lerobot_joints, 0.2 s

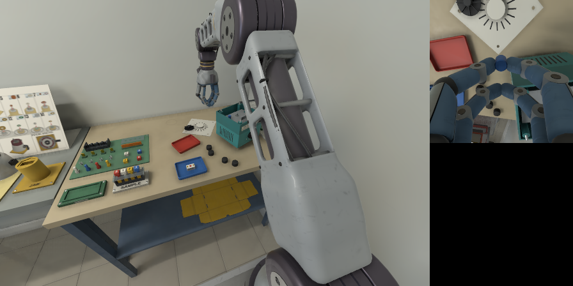R joints 3 43 61 0 77 73, 1000 -41 185, 0 0 -100, 23 -97 0, 9, tips 18 -12 146, 18 12 146, -18 5 145, -18 -5 145. Torso joints 319. Base. Head -19 39. Camera 321 162 502, 74 -26 -63, -33 -94 0
{"j1.pos": 3.4, "j2.pos": 42.8, "j3.pos": 60.6, "j4.pos": 0.0, "j5.pos": 76.9, "j6.pos": 73.4, "grip.pos": 7, "thumb_x.pos": 18.3, "thumb_y.pos": -12.2, "thumb_z.pos": 146.1, "index_x.pos": 18.4, "index_y.pos": 12.4, "index_z.pos": 146.0, "middle_x.pos": -18.4, "middle_y.pos": 4.8, "middle_z.pos": 145.2, "ring_x.pos": -18.4, "ring_y.pos": -5.2, "ring_z.pos": 145.1, "t1.pos": 319.1, "forward.pos": 0.0, "left.pos": 0.0, "turn_left.pos": 0.0, "pan.pos": -19.1, "tilt.pos": 38.8}

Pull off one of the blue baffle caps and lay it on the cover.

{"j1.pos": 1.8, "j2.pos": 44.6, "j3.pos": 61.8, "j4.pos": 0.4, "j5.pos": 73.8, "j6.pos": 45.9, "grip.pos": 0, "thumb_x.pos": 18.3, "thumb_y.pos": 9.6, "thumb_z.pos": 135.3, "index_x.pos": 17.4, "index_y.pos": -18.6, "index_z.pos": 129.0, "middle_x.pos": -18.4, "middle_y.pos": -23.1, "middle_z.pos": 127.4, "ring_x.pos": -18.4, "ring_y.pos": 22.7, "ring_z.pos": 127.2, "t1.pos": 319.1, "forward.pos": 0.0, "left.pos": 0.0, "turn_left.pos": 0.0, "pan.pos": -19.2, "tilt.pos": 38.8}
